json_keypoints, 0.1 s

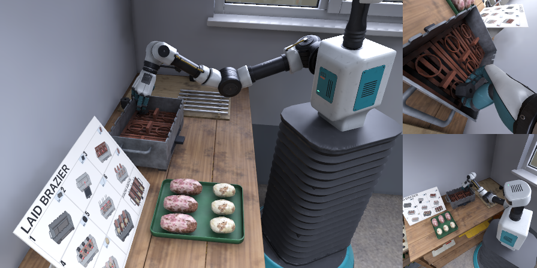R 669 -366 920, 20 -27 -94, 50 86 -14, 35, tips 15 21 124, 24 70 126, 6 71 125, -11 43 56, -22 41 51. Base. Camera 891 762 1561, -33 -76 -57, -93 37 3
{"arm": {"points": [644.2, -334.1, 1032.7, 655.1, -389.7, 923.5, 682.1, -342.9, 916.0], "thumb": [14.7, 20.8, 124.4], "index": [23.8, 70.1, 125.6], "middle": [6.5, 70.6, 125.1], "ring": [-10.5, 43.3, 55.5], "little": [-22.0, 41.4, 50.8]}, "base": [0.0, 0.0, 0.000]}

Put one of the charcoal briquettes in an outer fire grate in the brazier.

{"arm": {"points": [644.0, -336.9, 1032.0, 659.0, -384.2, 921.0, 679.1, -350.1, 916.3], "thumb": [15.9, 34.2, 122.0], "index": [22.7, 62.7, 124.3], "middle": [6.2, 65.9, 124.1], "ring": [-10.3, 42.8, 55.6], "little": [-21.5, 41.2, 51.4]}, "base": [0.0, 0.1, 0.000]}
